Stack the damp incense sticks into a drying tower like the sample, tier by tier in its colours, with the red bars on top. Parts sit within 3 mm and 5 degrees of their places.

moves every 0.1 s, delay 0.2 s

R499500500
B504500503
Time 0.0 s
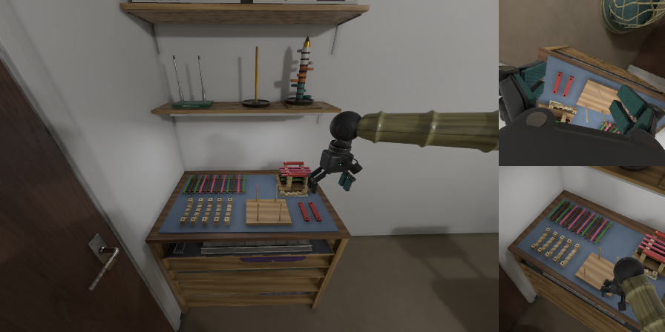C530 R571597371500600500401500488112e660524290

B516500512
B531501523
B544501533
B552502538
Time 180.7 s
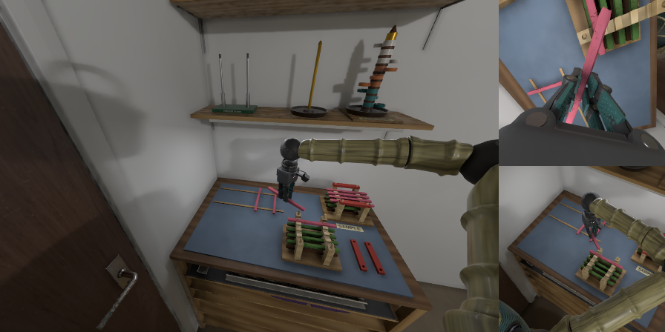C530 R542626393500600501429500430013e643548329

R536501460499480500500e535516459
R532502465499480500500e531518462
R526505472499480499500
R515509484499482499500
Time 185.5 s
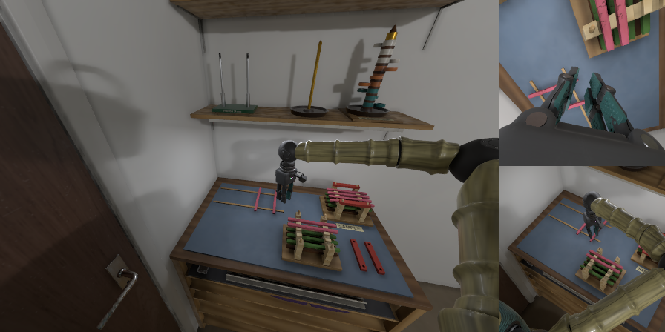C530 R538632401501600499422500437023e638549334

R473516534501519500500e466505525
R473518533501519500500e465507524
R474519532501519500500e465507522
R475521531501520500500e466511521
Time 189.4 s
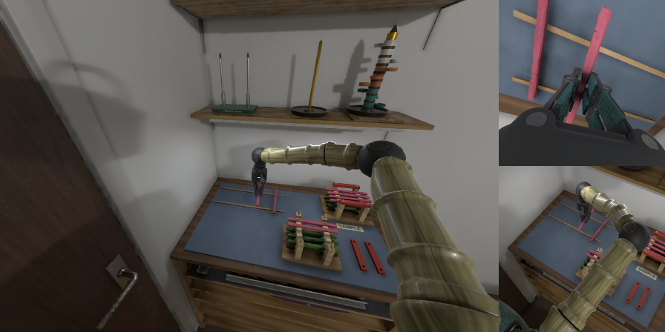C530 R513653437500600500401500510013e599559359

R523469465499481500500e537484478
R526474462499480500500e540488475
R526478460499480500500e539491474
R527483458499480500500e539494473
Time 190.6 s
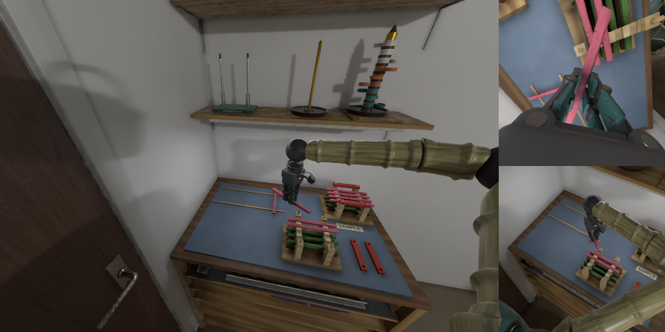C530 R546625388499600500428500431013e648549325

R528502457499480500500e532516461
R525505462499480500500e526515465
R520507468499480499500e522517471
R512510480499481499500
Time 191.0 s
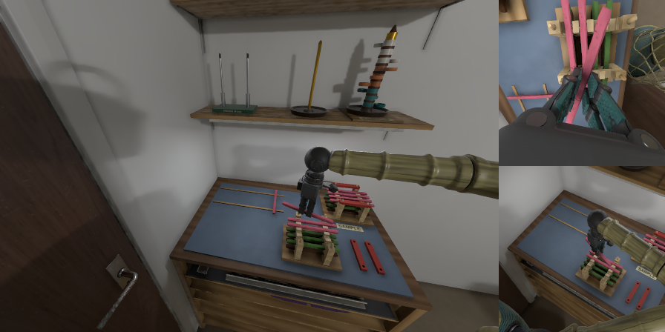C530 R558625370500600501451500413013e662555308

R505512491499484500500
R500510498499490500500
R499507500499495499500
hold
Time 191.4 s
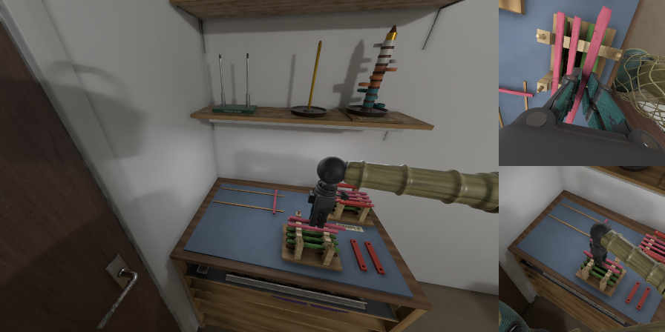C530 R564629361500600501476500403013e669560300

R500501499
R500500499
hold
R499501500
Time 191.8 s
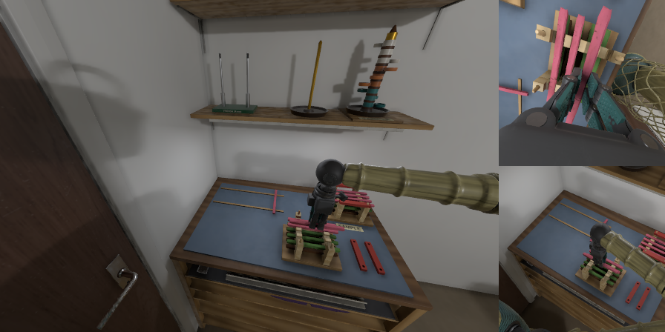C530 R564631361500600500481500402013e668561301

R499508500
R499515500
R499521500
R499523501
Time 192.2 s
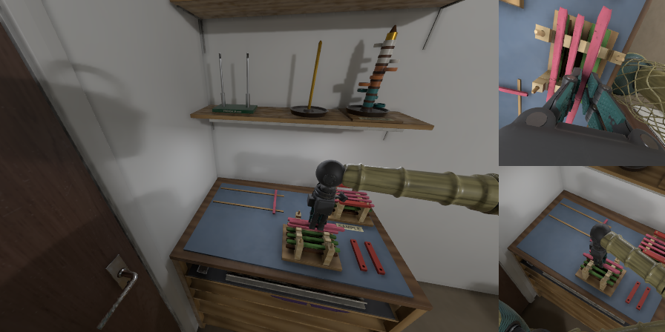C530 R564632361500600500480500402013e668561301

R500520500
R500514500
R499508499
R499505499
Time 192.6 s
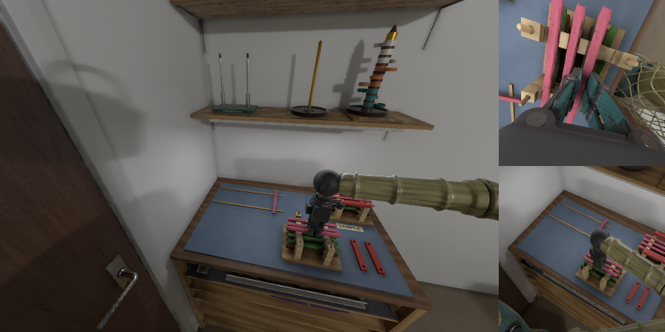C530 R564642361500600499480499402013e668563302

R499503500
hold
hold
R500499500500500500504
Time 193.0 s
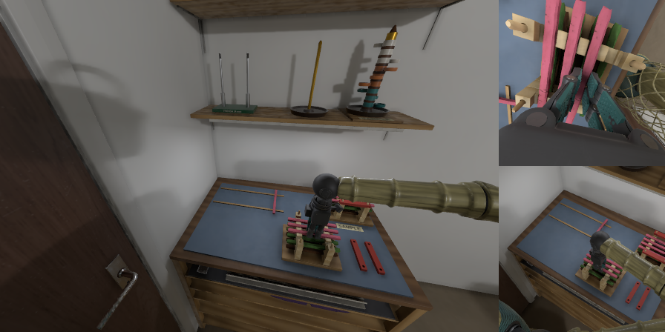C530 R564644361500600500480500402013e668563303

hold
hold
hold
R499491499
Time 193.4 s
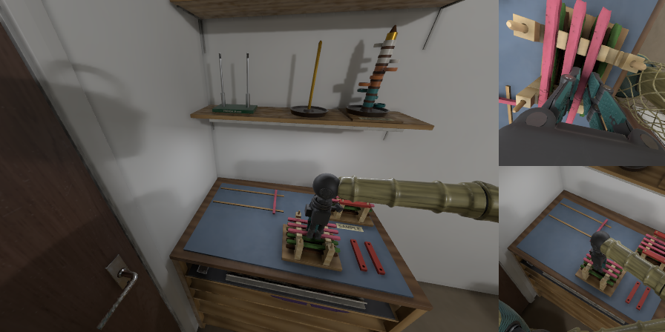C530 R564644361500600500480500402017e668564303

R499480500500501500500e501498497
R497469504500506500500e501494498
R495464510500511500505
R491469521500515500500
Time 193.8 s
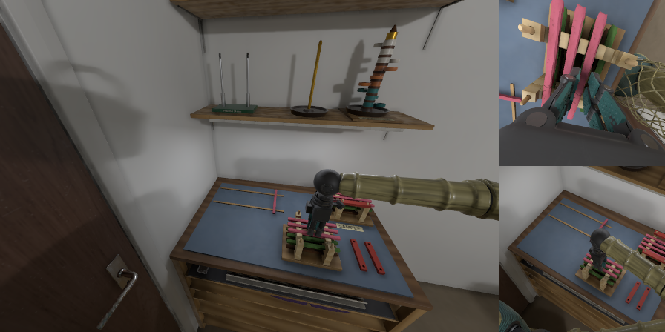C530 R564639361500600500479500402017e668563302

R487478531500518500500
R485487536500519500500
R484493539500520500500e477488529
R484498539501520500500e475492530
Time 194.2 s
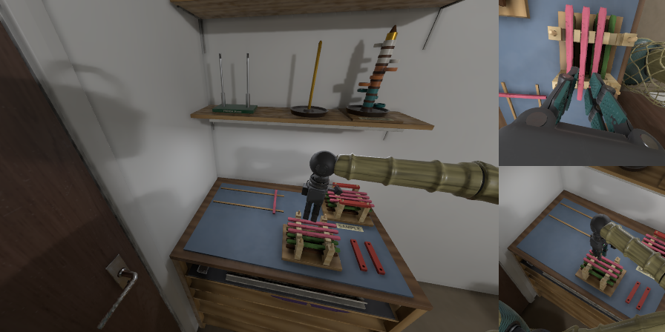C530 R560627371500600500456500410022e664556307

R483502539501520500500e475492529
R484504539501520500500e474492528
R484507539501519500500e475496527
R484509538501519500500e475499526
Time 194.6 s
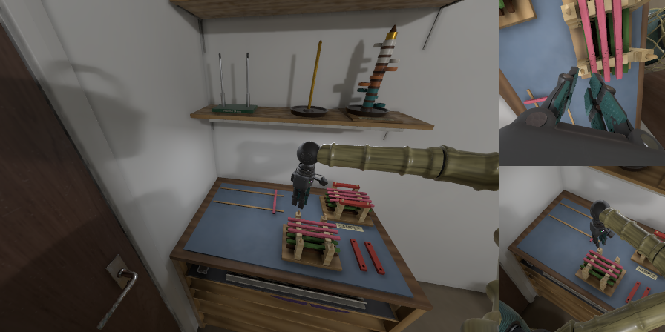C530 R553627388500600499432499427022e653552319

R485511538501520500500e473499526
R485514538501520500500e474502525
R485516537501519500500
R485519536501519500500
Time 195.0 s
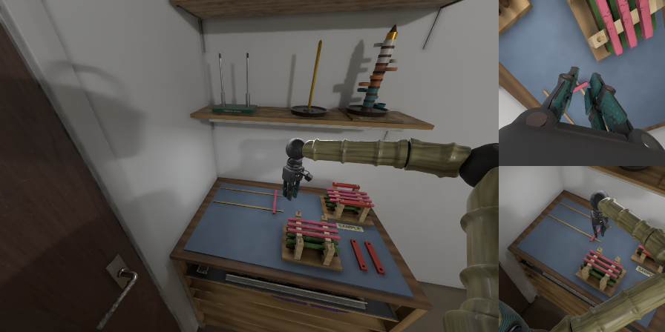C530 R546631405500600499413500450022e642550331

R486521535501520500500
R487525532501520500500e475510521
R488528528501520500500e478515519
R492532521501520500500e482516516
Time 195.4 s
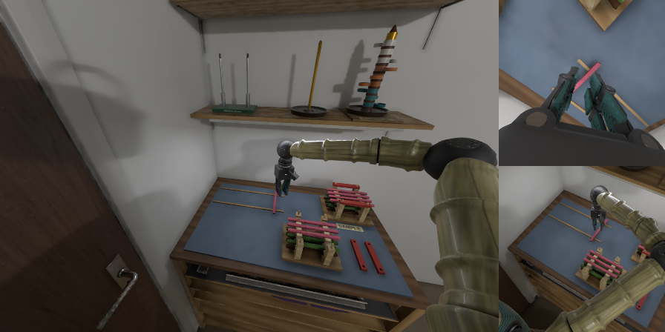C530 R540639420500600499403500477022e629551341

R495531514501519500500e488514511
R497526507501518500500
R499519502501516500500
R500511499501511500500
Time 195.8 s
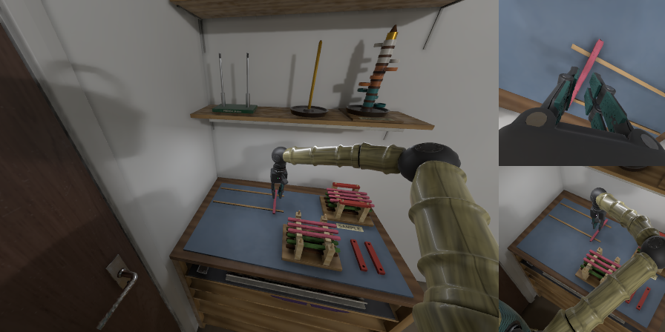C530 R536652428500600499400500506022e621558348

R500506499501505500500
hold
hold
hold
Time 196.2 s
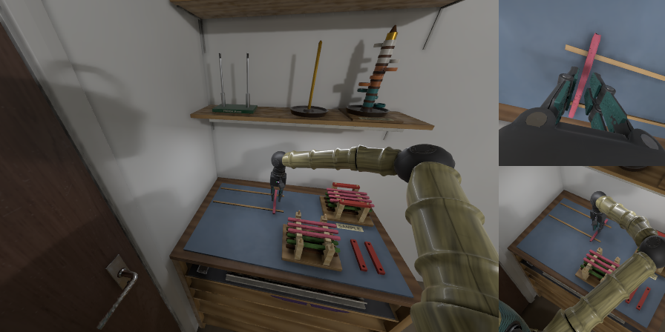C530 R536657428500600500402500520022e620559350

R498504505
R497508511500501500500
R499514513
R502517512e494514506
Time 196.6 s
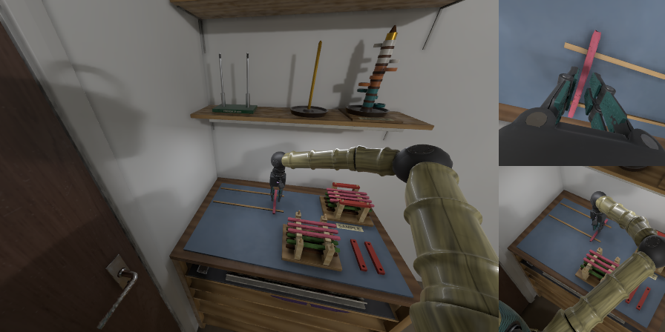C530 R536658430500600500402500520022e619560350

R502516506
R500512502
R499507500
R499504500
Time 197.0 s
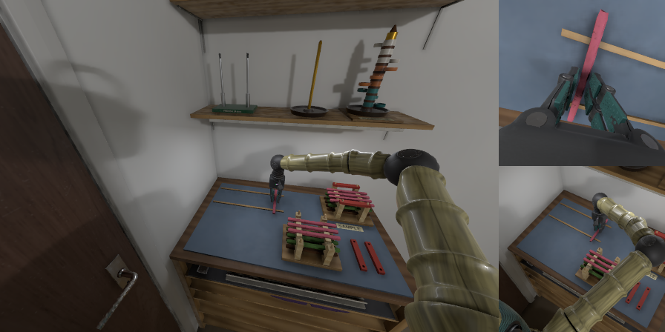C530 R536665434500600500402500520022e616564353

R500502500
hold
R500500500500500500490
hold
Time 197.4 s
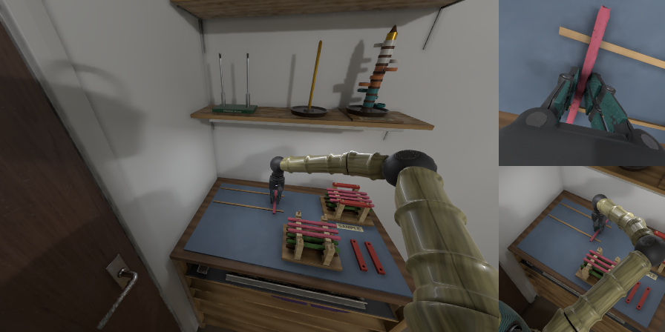C530 R536667434500600500402500520022e615565353

R499499499
hold
hold
hold
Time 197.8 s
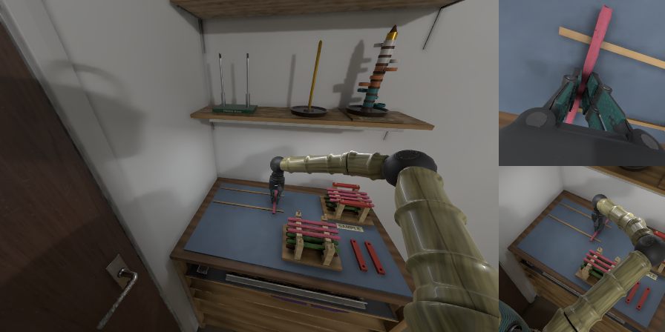C530 R536667434500600500402500520013e615565353

R500490500
R500478499500498500500
R500463497500494500500e506484494
R501453494500489500500e510482491
R503449488500485500500e515480487
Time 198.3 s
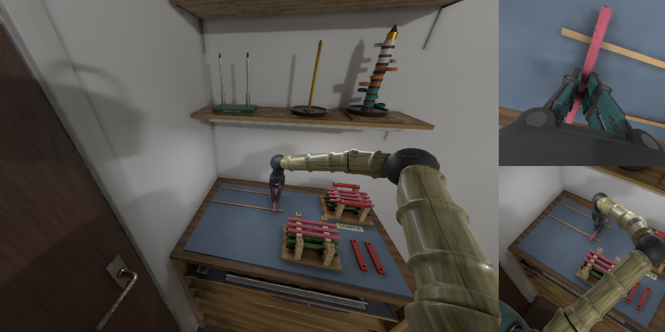C530 R536662434500600500402500519013e616562352

R506451480500482499500e519478483
R508456471499480499500e523480480
R510460466499480500500e527484477
R512466461499480500500e530487474
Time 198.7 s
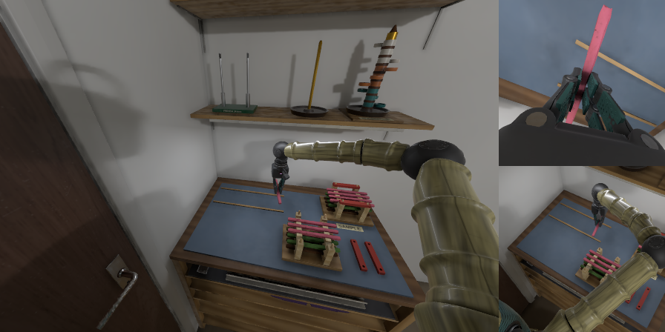C530 R538642429500600501400500498013e622554347

R513471457499480500500e530489473
R514476454499480500500e531493472
R514479452499480500500e532496470
R515484451499480500500e530501471
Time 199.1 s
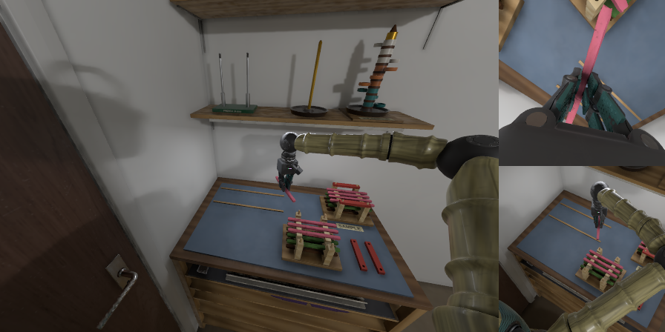C530 R543627413500600501405500469013e635548336

R515487450499480499500e530503470
R515491449499480499500e529507470
R516494449498480500500
R516498449498480500500
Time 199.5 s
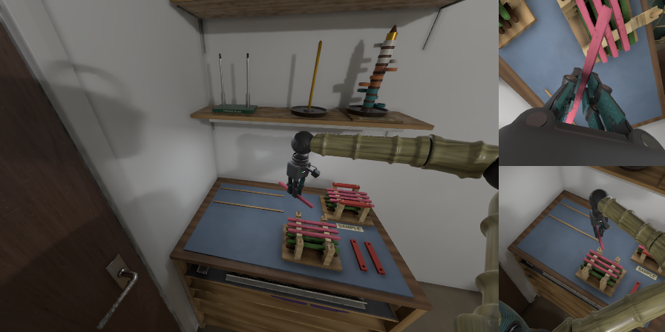C530 R550619392500600501418501442013e649548323

R516501448499480500500
R515508449499481500500e525517468
R514514452499481500500e523521470
R512520462499480499500e517519477
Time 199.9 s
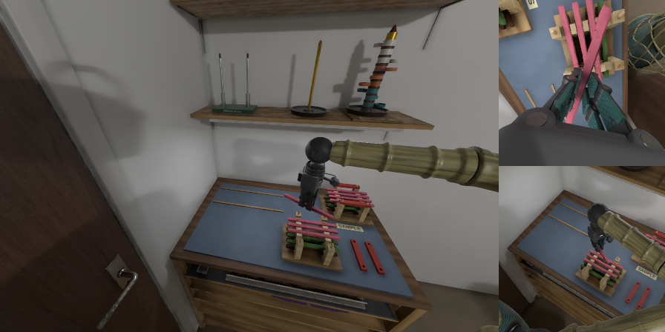C530 R557617371500600501439501421013e661551308

R508524473499480499500e513518484
R503522486498481500500
R501517495499484500500
R500512499499490500500
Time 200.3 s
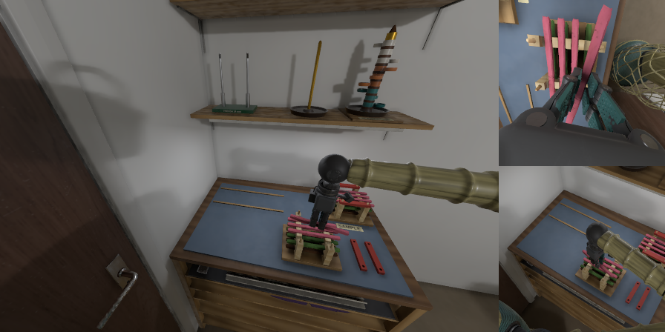C530 R563625355500600501464501407013e670560298

R499507500500495500500
R499503500
hold
hold
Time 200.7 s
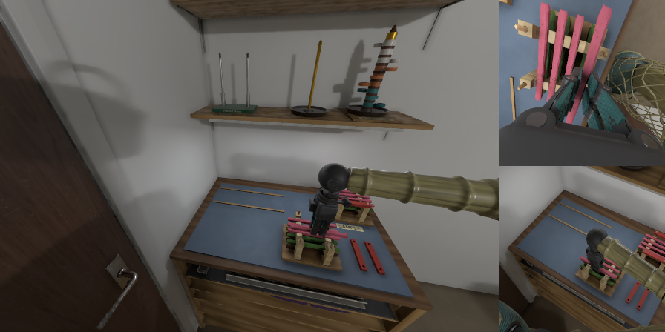C530 R563630353500600500480500402013e670562298

hold
R499507500
R498516500
R498522500
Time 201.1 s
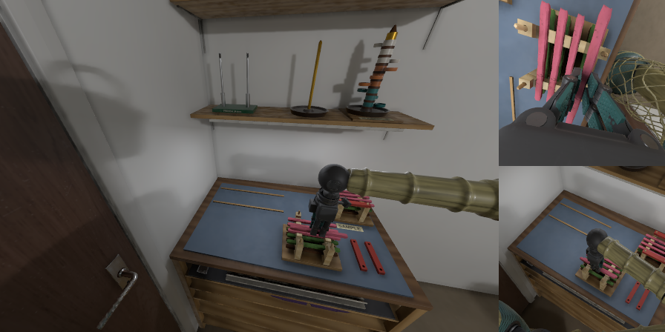C530 R563631353500600500480500402013e670562298

R499523501
R500519500
R499514499
R499508500
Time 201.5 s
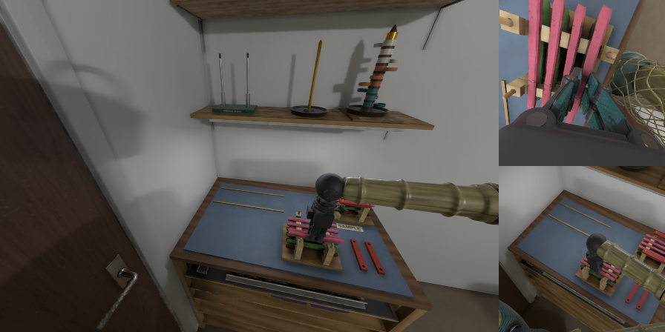C530 R563640353500600500480500402013e670563299

R499505500
hold
hold
R500500500
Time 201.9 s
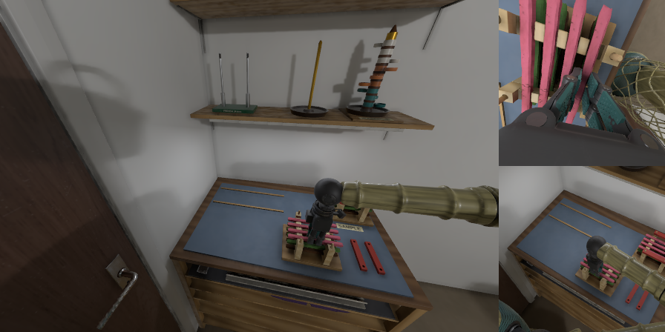C530 R563644353500600500480500402013e669564300

hold
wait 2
R499499500500500500504
hold
hold
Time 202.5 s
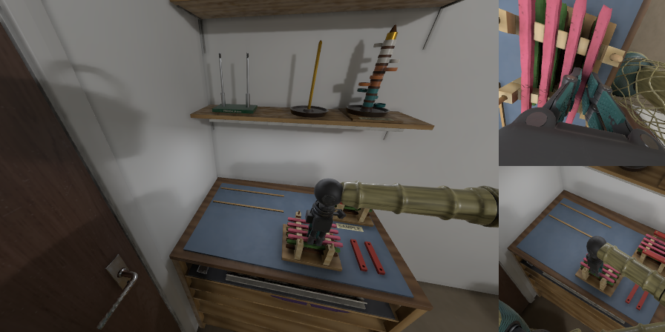C530 R563644353500600500480500402014e669565300

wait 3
R500491499
R500481499500501500500
R504471499500506500500e504497491
R510468500500511499515e507499487
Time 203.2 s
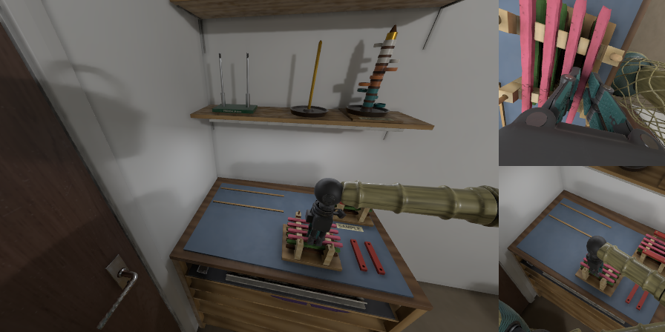C530 R563643353500600500480500402018e670564300

R520472499500515500500
R528479499500518500500
R534489498499520500500
R536496498499520500500
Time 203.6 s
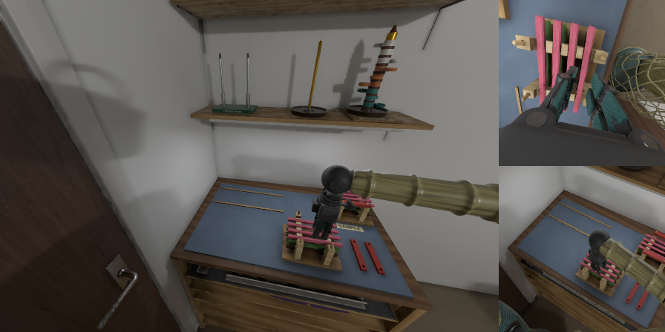C530 R568631353500600500467500406033e673564294

R537502498500520499500
R537506499500519499500
R536509499500519499500
R535511499500520500500
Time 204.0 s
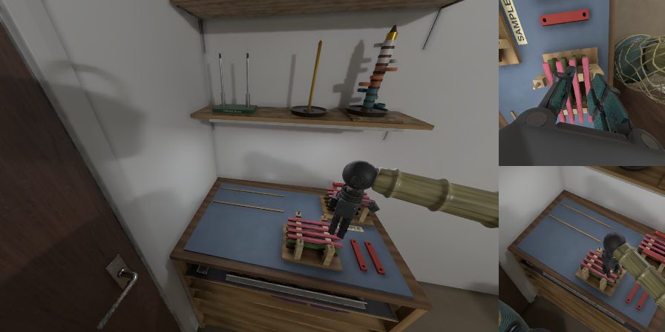C530 R583628353499600500440500420033e679571279

R534513498500520500500
R534514498500519499500
R533515498500519499500
R533516499500520499500
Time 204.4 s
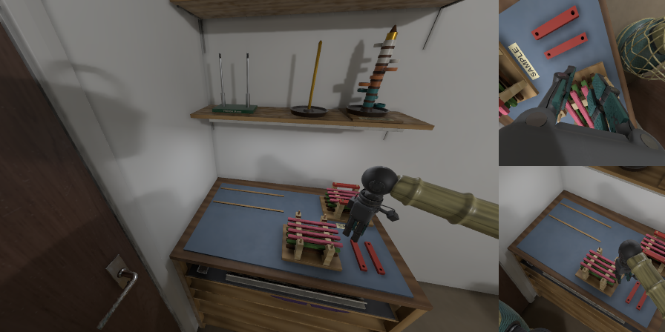C530 R599633353499600500419499441033e683580266

R532517499500520500500
R531519498500519500500
R531520498500519499500
R530521499500520499500
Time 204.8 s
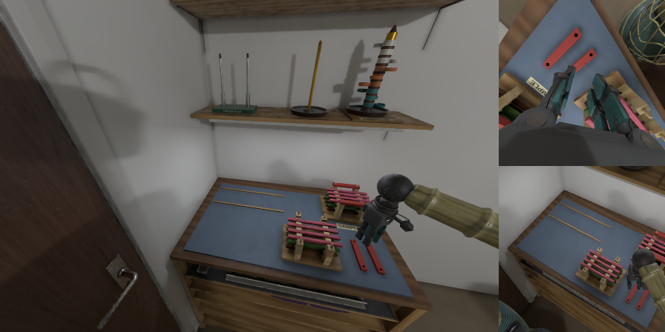C530 R613640352499600500406499467033e685587255

R526523499500520499500
R521523499500519499500
R512519499500517500500
R504515500501515500500
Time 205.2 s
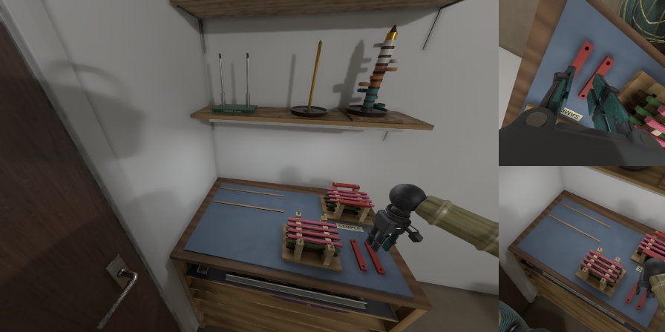C530 R626649352500600500400500496033e686593247

R500511500501510499500
R499507500500504499500
hold
hold
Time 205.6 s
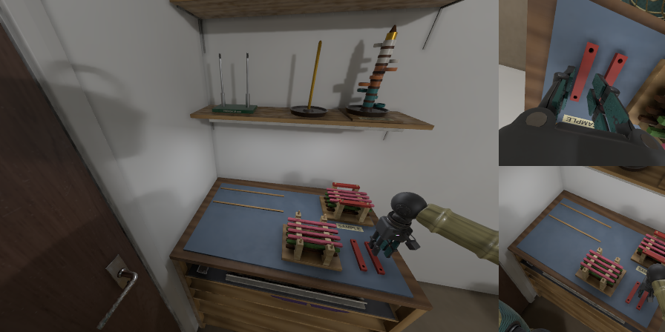C530 R630657352500600500402500517033e686594245

hold
R498505500
R498512501500501500500
R499517502
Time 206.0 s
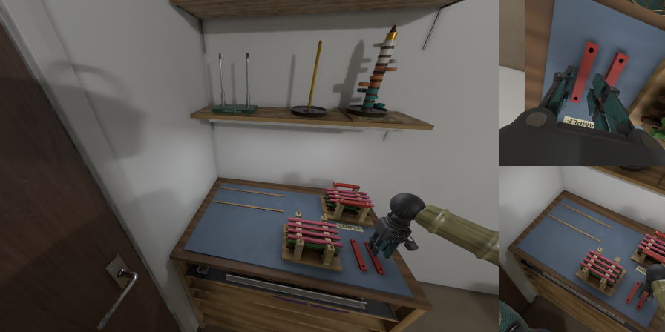C530 R630657352500600500402500518033e686594245

R500519501
R500516500
R499511500
R499507500
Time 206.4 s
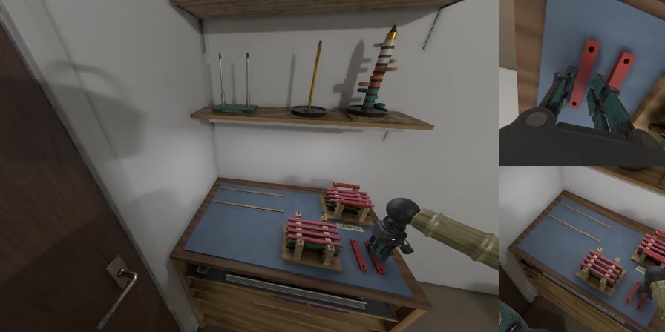C530 R630664352500600500402500519033e686593246

R499504500
R500502500
hold
hold
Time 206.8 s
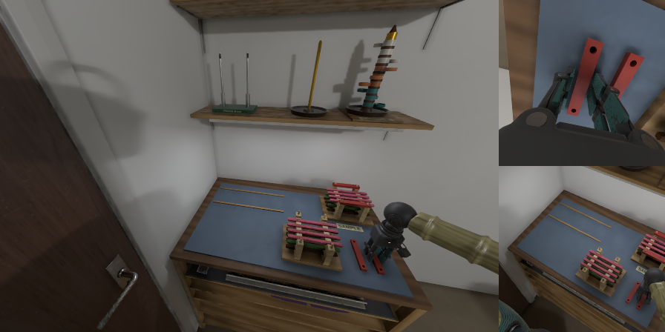C530 R630668352500600500402500519033e686593247

R499499500500500500485
hold
hold
hold
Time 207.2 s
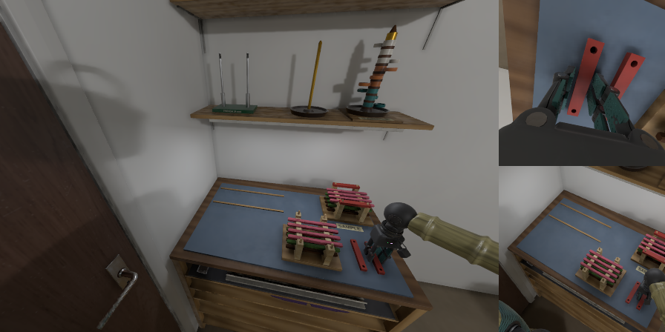C530 R630668353500600500402500519032e686593247

hold
hold
R500490499
R499479499500499500500
R497469501500494500500
